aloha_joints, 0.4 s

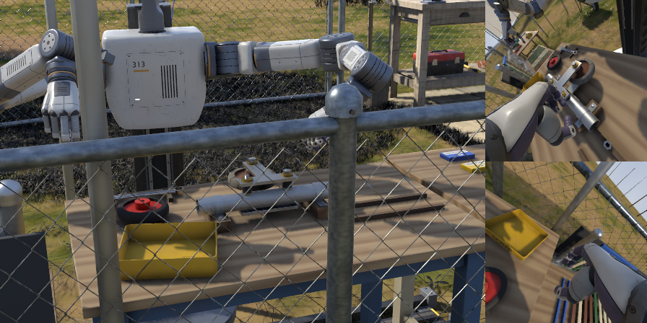R joints 82 44 -57 102 -121 95 -132, 604 -208 221, 0 0 -100, 100 -1 0, 48, tips 15 15 124, 24 78 125, 6 79 125, -10 40 66, -21 39 60. L joints 103 53 -104 61 135 -92 -93, 571 365 149, 1 0 -100, 19 98 0, 11, tips 18 -29 106, 18 -65 108, 6 -44 74, -9 -41 66, -21 -39 60. Torso joints 594. Base. Camera 2090 -86 651, -94 16 -31, 17 98 -2
[1.792, 0.930, -1.808, 1.071, 2.360, -1.613, -1.619, 0.11, 0.018, -0.029, 0.106, 0.018, -0.065, 0.108, 0.006, -0.044, 0.074, -0.009, -0.041, 0.066, -0.021, -0.039, 0.060, 1.424, 0.761, -0.994, 1.780, -2.112, 1.655, -2.304, 0.50, 0.015, 0.015, 0.124, 0.024, 0.078, 0.125, 0.006, 0.079, 0.125, -0.010, 0.040, 0.066, -0.021, 0.039, 0.060, 0.594, 0.000, 0.000, 0.000]

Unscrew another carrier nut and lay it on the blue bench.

[1.750, 0.627, -1.821, 0.862, 2.252, -2.009, -2.278, 0.11, 0.018, -0.029, 0.106, 0.018, -0.065, 0.108, 0.006, -0.044, 0.074, -0.009, -0.041, 0.066, -0.021, -0.039, 0.060, 1.423, 0.762, -0.993, 1.782, -2.111, 1.655, -2.303, 0.51, 0.015, 0.015, 0.124, 0.024, 0.078, 0.125, 0.006, 0.079, 0.125, -0.010, 0.040, 0.067, -0.021, 0.039, 0.060, 0.594, 0.000, 0.000, 0.000]
